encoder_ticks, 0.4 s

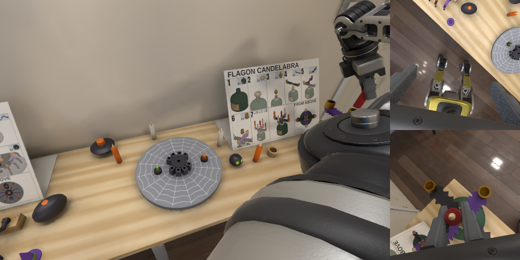R joints 61 121 -75 82 -106 98 -64, 42 -730 1057, -52 -25 -82, -44 90 0, 19. L joints 151 12 -122 72 -31 99 -132, 399 64 1299, 0 0 -100, 0 -100 0, 110. Torso joints 438. Base. Head -48 41. Camera 96 -63 1319, 50 -56 -66, -74 -67 0
2741,3422,1199,2986,847,3166,1324,19,3768,2179,658,2869,1700,3175,542,110,438,0,0,2048,1502,2517

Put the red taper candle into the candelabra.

2744,3421,1173,2989,849,3144,1334,13,3768,2179,658,2870,1700,3175,542,110,438,0,0,2048,1502,2517
